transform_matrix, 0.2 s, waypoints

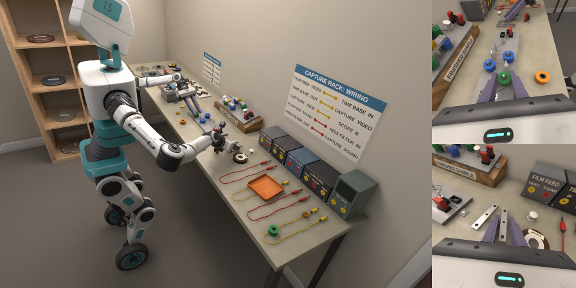R 593 -305 18, 77 26 -57, 32 -95 0, 29. L 547 82 41, 19 -74 -64, -97 -25 0, 36. Base. Camera -90 -1221 818, 43 70 -57, 87 -48 7
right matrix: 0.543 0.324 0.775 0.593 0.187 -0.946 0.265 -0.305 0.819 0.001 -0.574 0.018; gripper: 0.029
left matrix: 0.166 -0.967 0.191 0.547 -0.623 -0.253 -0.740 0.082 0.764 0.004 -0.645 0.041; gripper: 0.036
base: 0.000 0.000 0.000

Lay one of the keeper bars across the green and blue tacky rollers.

right matrix: 0.542 0.332 0.772 0.593 0.192 -0.943 0.272 -0.305 0.818 0.001 -0.575 0.018; gripper: 0.000
left matrix: 0.163 -0.966 0.201 0.547 -0.622 -0.259 -0.739 0.082 0.765 -0.005 -0.643 0.041; gripper: 0.000
